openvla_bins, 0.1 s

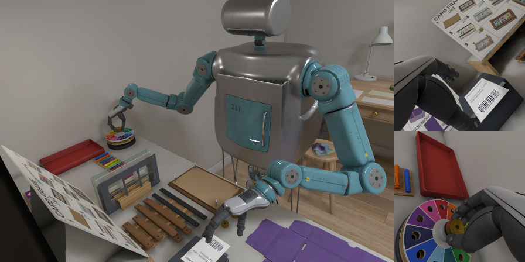R -421 -15 1376, 7 88 46, -100 9 -2, 22, tips 15 28 124, 24 66 125, 6 65 124. L 73 268 669, -35 92 20, 80 17 58, 96, tips 15 12 123, 21 -106 124, 4 -106 125. Base. Camera 1496, -8 -89 -46

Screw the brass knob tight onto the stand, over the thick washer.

127 129 128 129 142 135 19 128 128 128 128 128 128 128 128 128 128 128 128 128 128 128 255 128 128 128 128 128 128 128 128 128 128 128 128
